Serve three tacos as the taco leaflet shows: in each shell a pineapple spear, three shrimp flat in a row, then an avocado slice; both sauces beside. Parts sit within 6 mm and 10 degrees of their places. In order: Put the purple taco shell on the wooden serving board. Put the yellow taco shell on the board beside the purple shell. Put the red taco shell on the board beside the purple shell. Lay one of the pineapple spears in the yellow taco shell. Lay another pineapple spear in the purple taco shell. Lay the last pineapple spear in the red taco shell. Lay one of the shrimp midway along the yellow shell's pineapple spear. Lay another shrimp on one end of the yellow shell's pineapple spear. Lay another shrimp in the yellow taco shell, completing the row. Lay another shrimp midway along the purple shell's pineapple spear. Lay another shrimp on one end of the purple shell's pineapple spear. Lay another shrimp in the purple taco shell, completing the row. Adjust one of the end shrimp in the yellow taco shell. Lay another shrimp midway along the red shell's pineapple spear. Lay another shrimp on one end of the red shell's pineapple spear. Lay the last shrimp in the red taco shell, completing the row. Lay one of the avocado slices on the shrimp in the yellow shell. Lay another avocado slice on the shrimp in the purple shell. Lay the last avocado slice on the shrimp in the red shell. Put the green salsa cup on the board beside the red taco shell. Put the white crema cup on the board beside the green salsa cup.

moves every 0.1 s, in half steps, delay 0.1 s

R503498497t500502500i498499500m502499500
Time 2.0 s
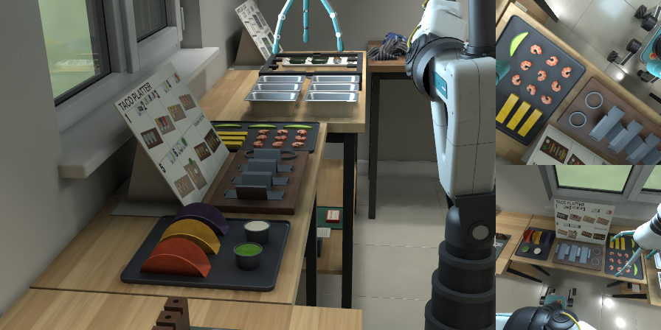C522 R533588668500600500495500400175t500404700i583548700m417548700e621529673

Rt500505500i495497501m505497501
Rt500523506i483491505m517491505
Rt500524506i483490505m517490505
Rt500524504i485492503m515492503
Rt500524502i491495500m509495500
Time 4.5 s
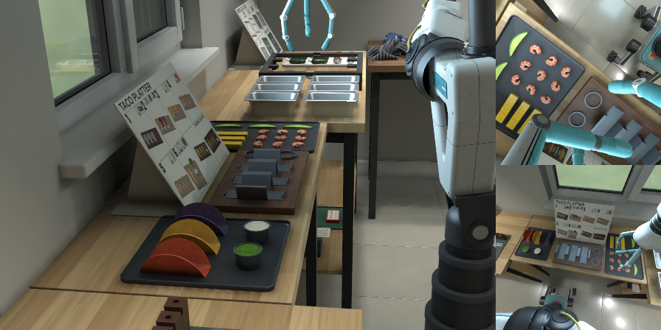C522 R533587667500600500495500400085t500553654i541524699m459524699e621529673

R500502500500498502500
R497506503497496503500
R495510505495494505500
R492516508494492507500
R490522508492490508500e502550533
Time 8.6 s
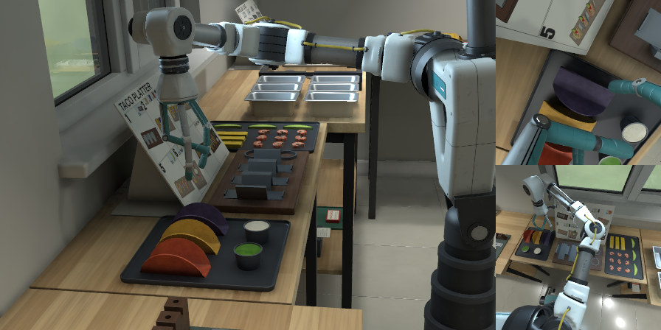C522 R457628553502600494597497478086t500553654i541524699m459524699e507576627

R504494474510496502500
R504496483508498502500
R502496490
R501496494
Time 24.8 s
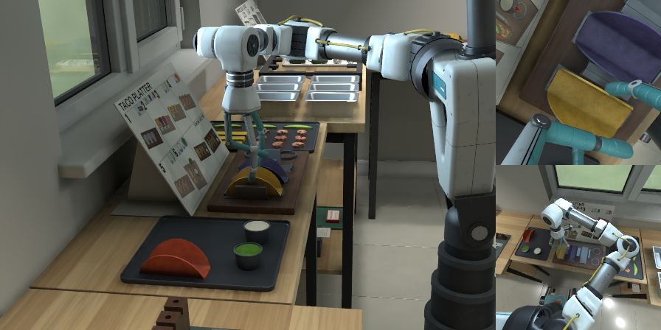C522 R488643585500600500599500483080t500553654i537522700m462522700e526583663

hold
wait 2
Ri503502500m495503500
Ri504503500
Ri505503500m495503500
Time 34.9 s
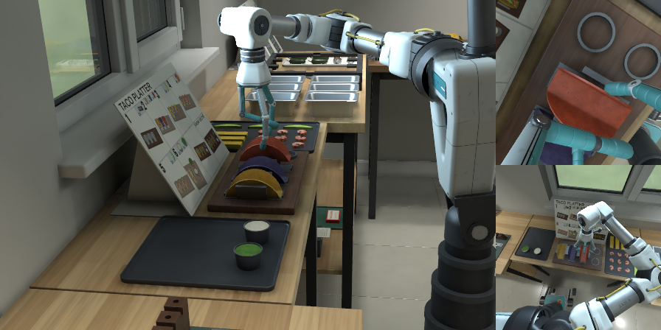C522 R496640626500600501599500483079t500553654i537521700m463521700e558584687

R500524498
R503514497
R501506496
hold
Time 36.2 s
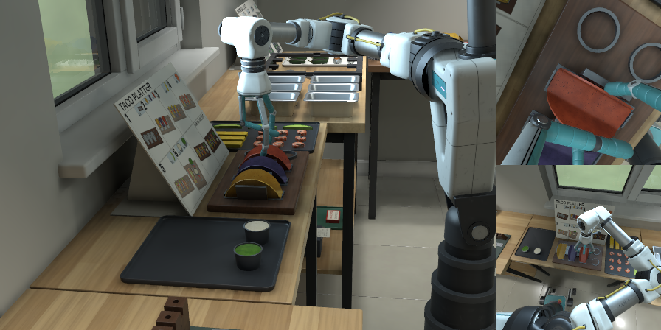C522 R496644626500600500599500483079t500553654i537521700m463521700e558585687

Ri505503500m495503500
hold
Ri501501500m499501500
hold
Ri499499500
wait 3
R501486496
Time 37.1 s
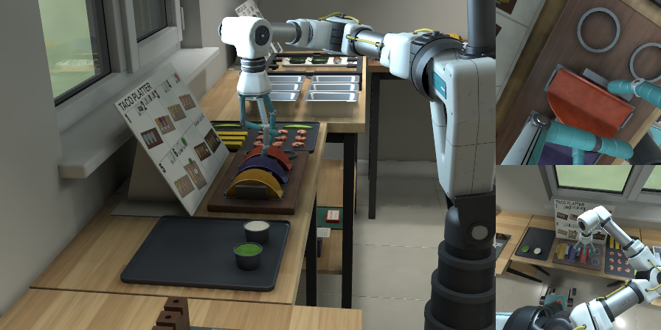C522 R496644626500600500599500483085t500553654i540523700m459524700e558585687

R501476496
R500468498
R501470502500496500500
R495478519500486500500
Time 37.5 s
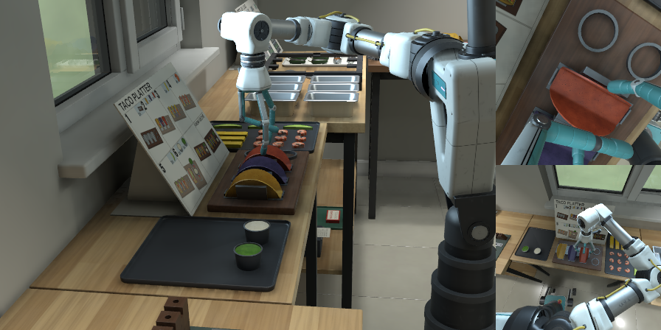C522 R496640626500600500599500483085t500553654i540523700m459524700e558584687

R488488542500472500500
R474496580500450500500
R464500613502428500500
R456508639502410500500
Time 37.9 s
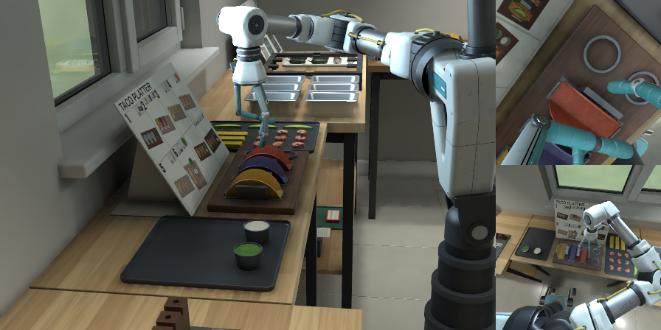C522 R492639638500600500600500509085t500553654i540523700m459524700e562584689

R452516653502400500500
R450524661500396500500e532502512
R450532663502396500500
R449536660501396502500
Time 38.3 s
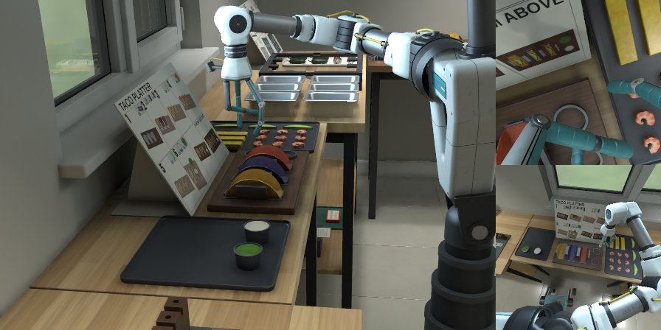C522 R483643666501600500577500564085t500553654i540523700m459524700e567585690

R449538656501396502500
R455536641501406502500
R463534617504422501500
R475526578503446503500
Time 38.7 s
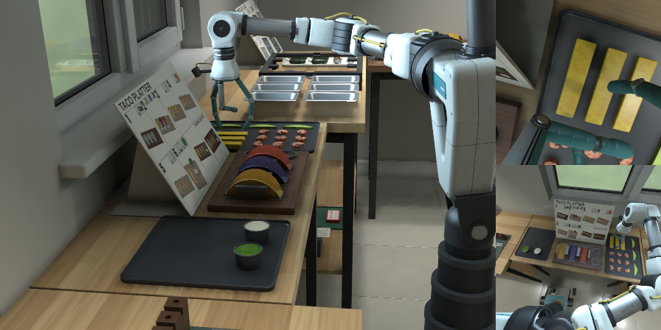C522 R475650691500600499531501595085t500553654i540523700m459524700e564586689

R485516546503468503500
R493506519501484502500
hold
R502498499502498500500
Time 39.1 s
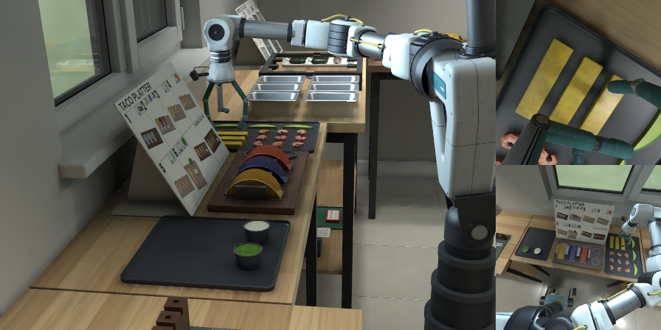C522 R473653697500600500517500599085t500553654i540523700m459524700e563587689

R503498497
hold
hold
Ri520512499m480512499
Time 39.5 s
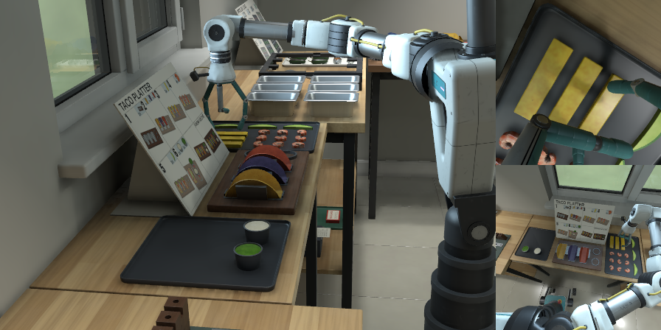C522 R473653697500600500517500599085t500553654i540523700m459524700e563587689

hold
Ri519511499m482511499
Ri511507500m489506500
Ri508505500m492504500
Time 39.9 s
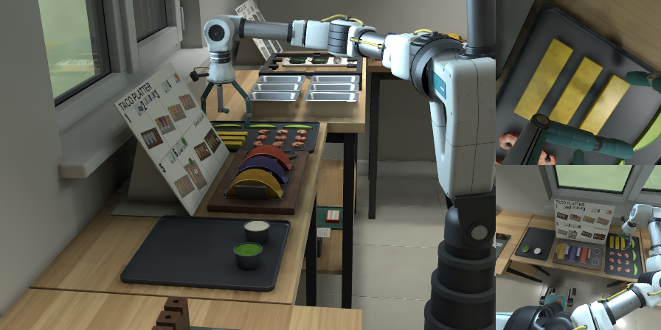C522 R473653697500600500517500599120t500553654i563536700m437537699e563587689

hold
hold
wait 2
R505506497
R509516496500498500500
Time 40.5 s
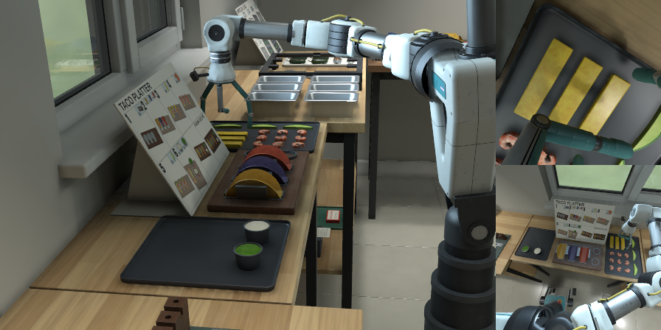C522 R473653697500600500517500599127t500553654i568539700m432539699e563587689

R509522496
R507524498
R503518497
R503512497
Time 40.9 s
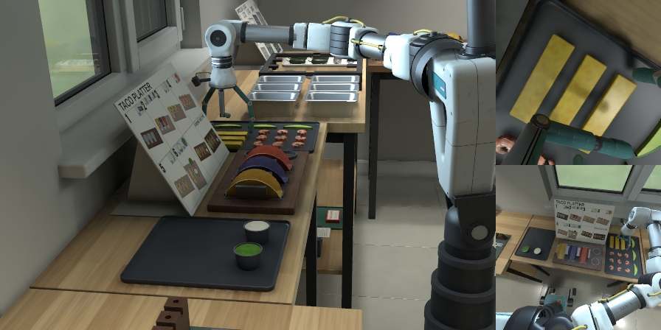C522 R474657697500600500516500599127t500553654i568539700m432539699e564588689

hold
R503500497
hold
hold
hold
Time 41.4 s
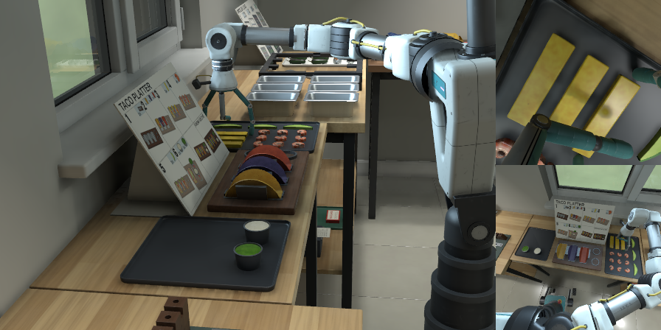C522 R474659697500600500516500599127t500553654i568539700m432539699e564589689

Ri496498501m504498501
hold
hold
Ri498499500m502499500
hold
hold
Rm501499500
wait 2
Ri501499499
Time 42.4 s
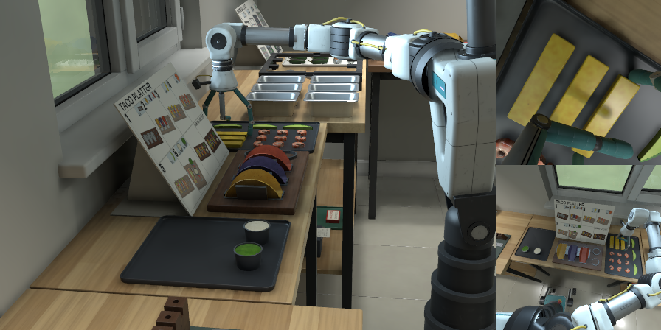C522 R474659697500600500516500599120t500553654i564537700m436536700e564589689

Rm502501500
hold
Ri497499500m502500500
Rm501499500
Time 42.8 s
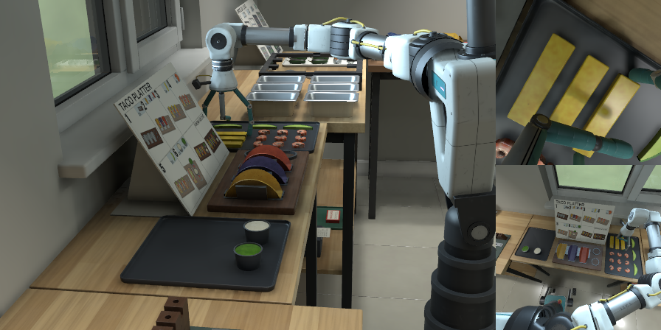C522 R474659697500600500516500599120t500553654i565536699m437537700e564589689

Ri494499501m501498500
Ri493499501
Ri493500501
hold
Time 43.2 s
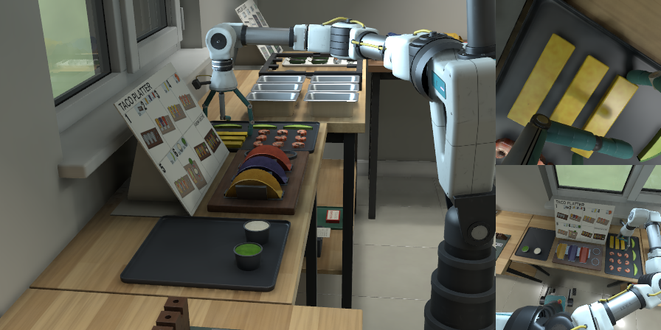C522 R474659697500600500516500599119t500553654i561536700m436536700e564589689

Rm504500500
R502490499i496499500m506501500
R503470497
R506446491
R516418475
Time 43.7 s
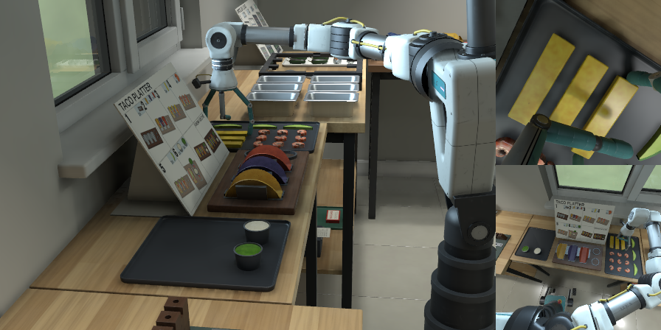C522 R474656697500600500516500599119t500553654i561536700m436537699e564588689

R528406451
R541410417
R548430386e527482509
R550460362
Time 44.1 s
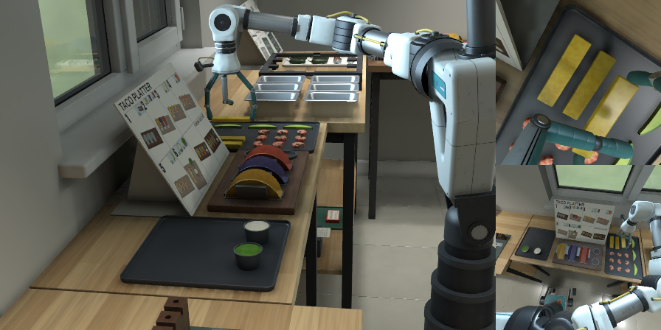C522 R479642688499600501516500599119t500553654i561536700m436537699e568584691

R547482351499502498500
R540494343
R533498341
R529498338
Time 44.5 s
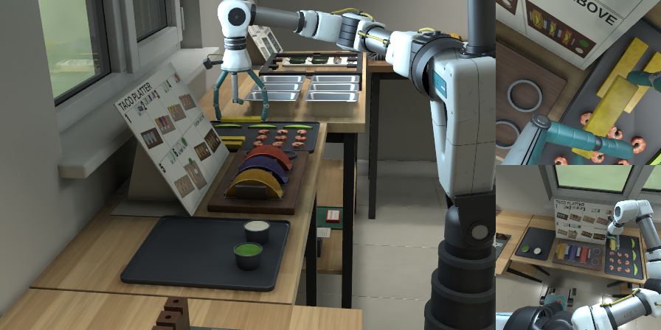C522 R486638662499600501517499599119t500553654i561536700m436537699e568584691

R525498339e451500482
R521498338e438498475
R519498340498502500500e428494466
R517498339e420494458
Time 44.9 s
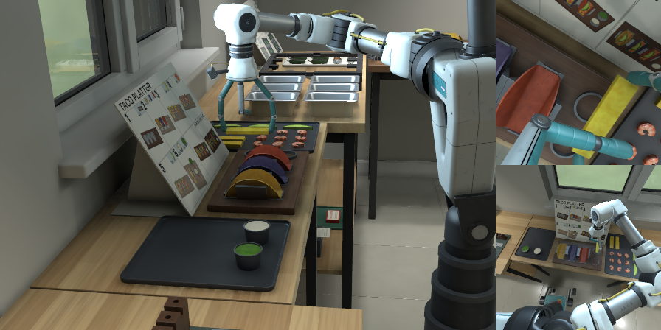C522 R490638635500600501517499599119t500553654i561536700m436537699e557583686

R515498339
R511498338
R509498337
R506498339
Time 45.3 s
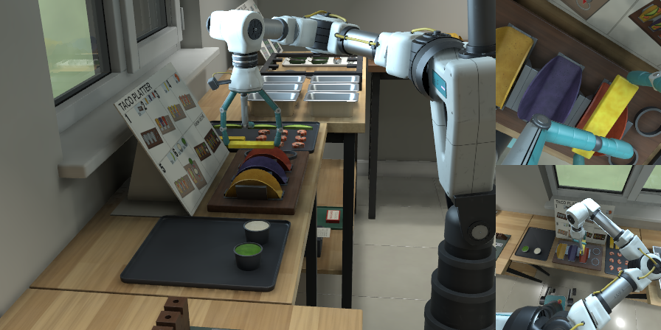C522 R491639607500600501518499598119t500553654i561536700m436537699e539582675

R506498347e408492414
R506498366500502500500
R506498392
R505498429
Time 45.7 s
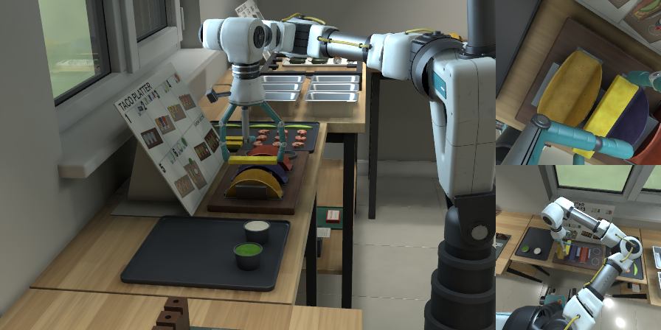C522 R492639582500600501518499598119t500553654i561536700m436537699e524581660

R503498462
R502498484
hold
hold
